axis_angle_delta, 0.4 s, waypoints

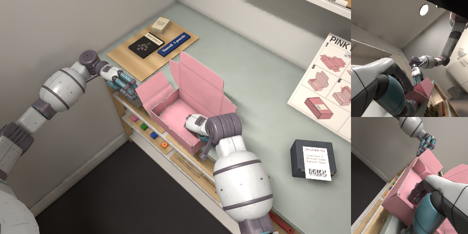R 753 95 826, 25 -2 -97, 0 100 -2, 80, tips 21 8 153, 30 108 154, 5 109 155. L 686 420 858, 16 -81 -57, -7 57 -82, 25, tips 21 -35 154, 30 -81 155, 6 -80 155. Base. Camera 339 -284 1780, 35 45 -82, 72 -69 -7

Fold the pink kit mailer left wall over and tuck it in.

right position: 0.1 -0.2 -1.3; rotation: -1.00 0.02 -0.02 2.5; gripper: 8.0; thumb: 0.0 0.0 0.0; index: 0.2 -0.2 0.1; middle: 0.0 0.0 0.0
left position: 2.8 -4.4 3.4; rotation: 0.62 -0.43 -0.66 2.9; gripper: 2.6; thumb: 0.0 0.0 0.0; index: 0.0 0.0 0.0; middle: 0.1 -0.1 0.0
base: 0.0 0.0 0.0
